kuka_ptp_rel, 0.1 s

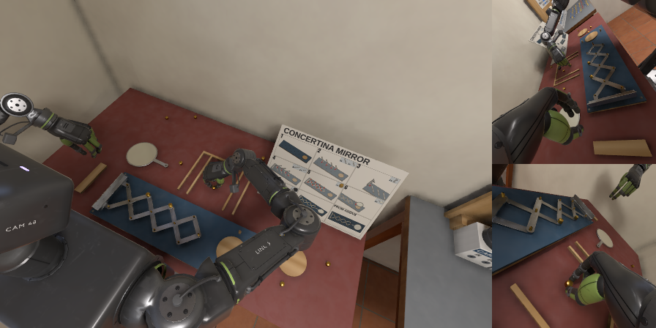R joints 74 33 -95 87 114 -56 -68, 431 -51 19, -1 4 -100, -31 95 4, 2, tips 15 34 125, 16 58 126, 7 44 66, -9 41 58, -21 41 53. L joints 87 104 -89 121 121 -66 -59, 294 360 159, 1 0 -100, -35 94 -1, 22, tips 15 -29 124, 24 -65 125, 6 -66 125, -10 -40 66, -22 -39 60. Torso joints 453. Base. Camera 77 -300 838, 52 18 -84, 41 -91 6

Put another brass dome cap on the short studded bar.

R: PTP_REL {A1 0.93, A2 0.54, A3 0.46, A4 1.22, A5 0.06, A6 -0.64, A7 1.18}
R: GRIP(0.0)
R: SET_thumb({thumb_x -0.3, thumb_y -1.4, thumb_z 0.0})
R: SET_index({index_x -0.5, index_y 1.5, index_z 0.5})
R: SET_middle({middle_x 0.0, middle_y 1.1, middle_z 0.2})
L: GRIP(21.6)
